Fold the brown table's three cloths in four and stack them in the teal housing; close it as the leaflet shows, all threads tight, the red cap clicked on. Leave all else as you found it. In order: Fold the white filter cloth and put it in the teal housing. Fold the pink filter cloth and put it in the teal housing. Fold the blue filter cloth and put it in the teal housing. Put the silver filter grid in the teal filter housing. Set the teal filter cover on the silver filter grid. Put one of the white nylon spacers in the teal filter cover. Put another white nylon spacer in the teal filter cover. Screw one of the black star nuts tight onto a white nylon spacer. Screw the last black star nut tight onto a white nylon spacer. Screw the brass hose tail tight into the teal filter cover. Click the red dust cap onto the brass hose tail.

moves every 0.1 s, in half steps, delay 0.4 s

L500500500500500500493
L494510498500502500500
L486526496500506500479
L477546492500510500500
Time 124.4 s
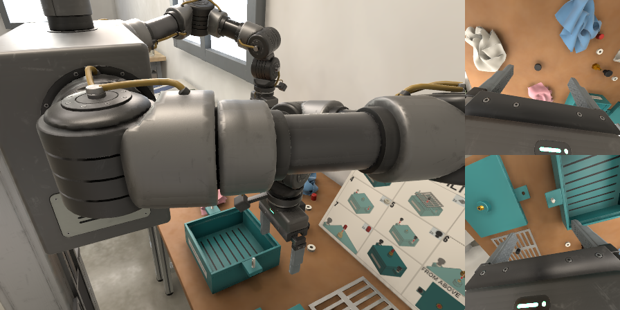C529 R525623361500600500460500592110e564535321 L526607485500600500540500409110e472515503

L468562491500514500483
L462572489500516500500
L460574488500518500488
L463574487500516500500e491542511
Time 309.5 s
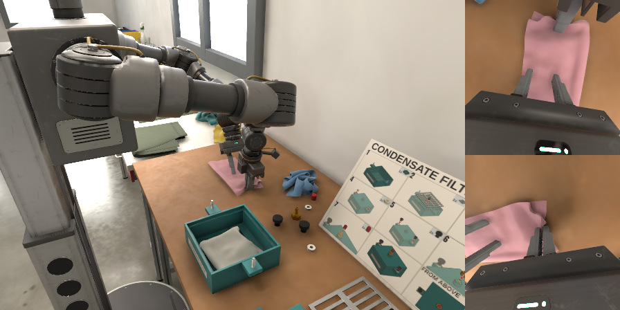C529 R514656467496599510543511410004e524556408 L506655492519588457409500460040e449562553

R501500498 L492474516499500502500
R500496500 L488456526496500499500
R499492502 L482446534492500497500
R499488504 L476442539487500494500
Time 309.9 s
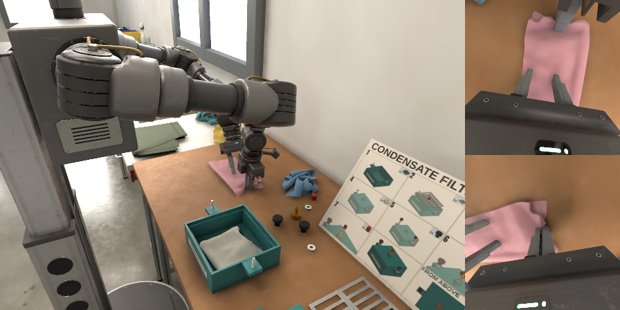C529 R514656467496599510543511410002e524556408 L506655492519588457408500460040e449562553

R499486504 L476444544483500493500
R499484504 L473446544479500491500
R498484503 L474448543479500491500
R497484505 L473446544479500491500e431476543
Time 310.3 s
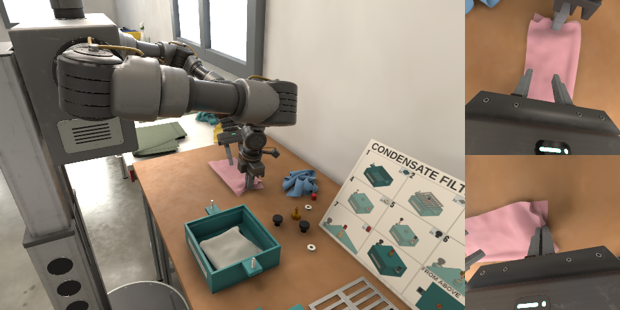C529 R514656467495599510543511410002e524556408 L503647498520586454409500460040e444558558

R497484505 L474446543478500493500
R497482508 L473446544477500492500
R497478508 L474444543476500489500
R497474508 L472442542476500489500
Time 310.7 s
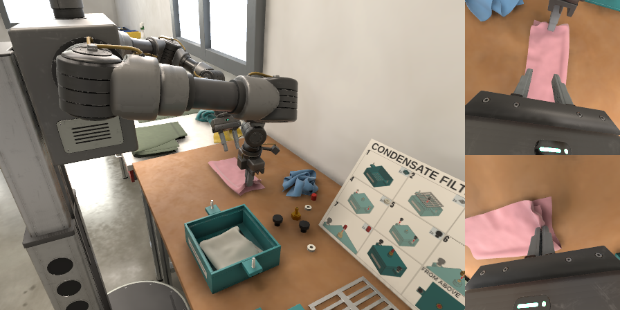C529 R514653468496599510543511410002e524554409 L498636506525578443409500459040e431554569

R497472508 L474442540476500489500
R494472508 L475446538477500492500
R496474507499500502500 L478452533479500491500
R497480505 L482462527483502493500
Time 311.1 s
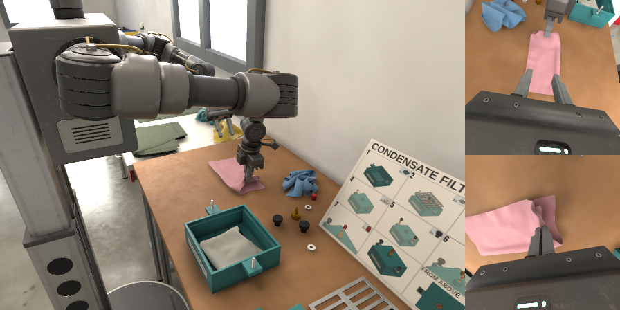C529 R513648470496599510543511410002e524551410 L492623516531565431409500459040e414549577

R499486504 L487474520489502495500
L493486510494500498500
hold
L499498497498500499500
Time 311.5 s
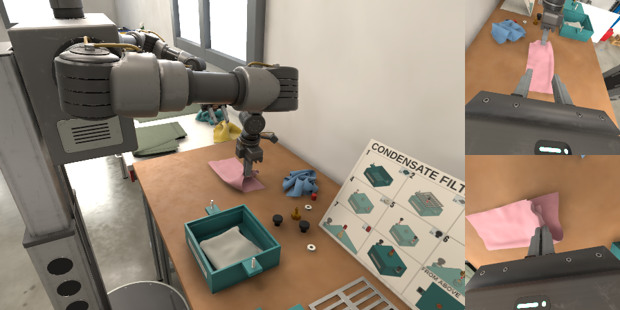C529 R512643471495599510543511410002e525548410 L488614523534554423409500459040e405548579

L501500498
hold
hold
R502506497
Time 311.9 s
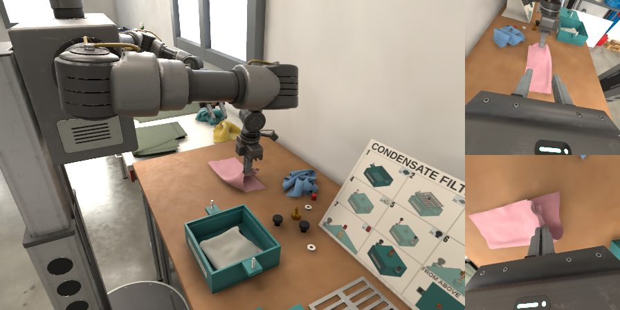C529 R512642472495599509543511410002e524547411 L487611525535550421409499459040e402547580

R502514494498500499500
R504522491
R504528491499500497500
R505532489499500497500
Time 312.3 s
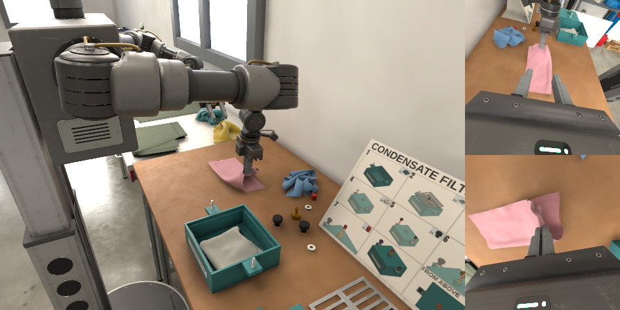C529 R512642472495599509543511410002e524547411 L487611525535550421409500460040e402548580

R504532486497500498500
R504532486
R505530489498500499500
R504524491498500499500
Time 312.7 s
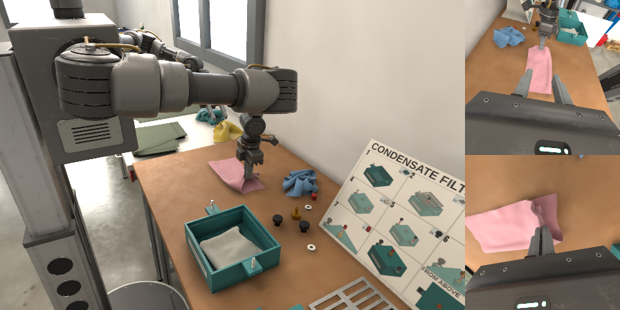C529 R513647470496600509543510410002e524550411 L487611525535550421409500460040e402548580

R502516494
R499508497
hold
hold
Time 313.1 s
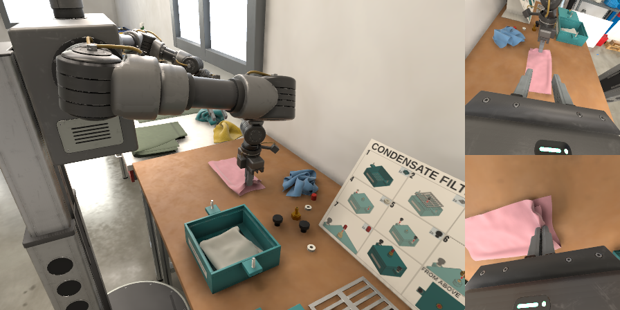C529 R514654468497600507543507410002e523554410 L487611525535550421409500460040e402548580

hold
R502500497500500500510
R503500495500500500520
R504500491
R505498489500500500528
R506498487
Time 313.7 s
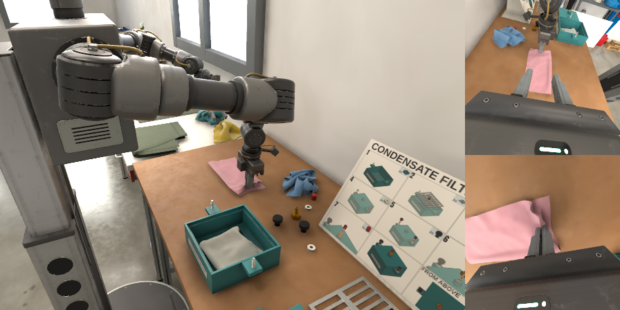C529 R514655467497600507543507410002e523555410 L487611525535550421409500460040e402548580

R505500489500500500506
R504500491
R502500494
R502500497
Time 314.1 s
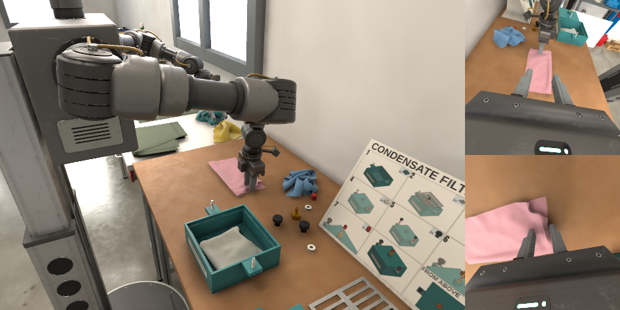C529 R515655466497600507543507410036e524555409 L487611525535550421409500460040e402548580

hold
hold
hold
R497498505498500499500
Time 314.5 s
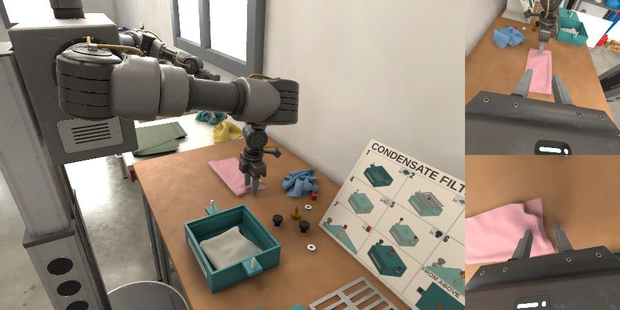C529 R516655464497600507543507410042e525555407 L487611525535550421409500460040e402548580

R492500512
R491504513
R493510510
R497510505
hold
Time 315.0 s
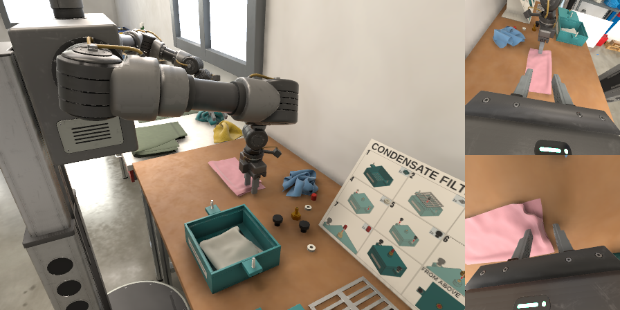C529 R515655464497600506543506410042e524555408 L487611525535550421409500460040e402548580

hold
hold
hold
R500500500
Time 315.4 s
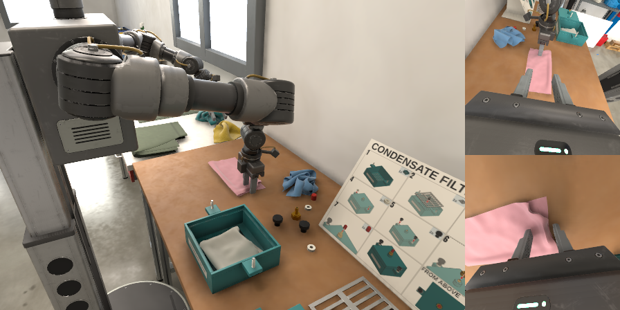C529 R514656466497600506543506410042e523556410 L487612525535550421409500460040e402548580

R500502500
R500506500
R500506500
R500506500
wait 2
